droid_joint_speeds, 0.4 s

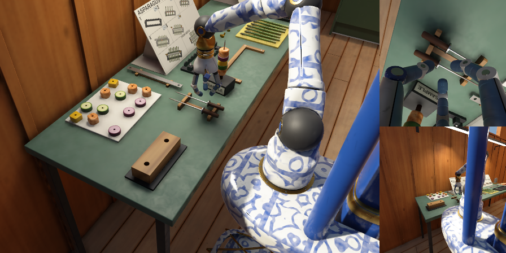R joints -110 -45 -124 102 -43 63 3, 444 -235 904, -8 0 -100, 100 1 -8, 30, tips 0 -23 147, 20 11 147, -20 11 147. Torso joints 519. Base. Camera 11 714 1676, 34 -65 -68, -87 -49 3

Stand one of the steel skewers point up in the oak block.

[-0.03, -0.01, -0.02, 0.00, -0.02, -0.02, 0.05, 0.79, 0.000, 0.000, 0.000, 0.000, 0.000, 0.000, 0.000, 0.000, 0.000, 0.000, 0.000, 0.000, 0.000]
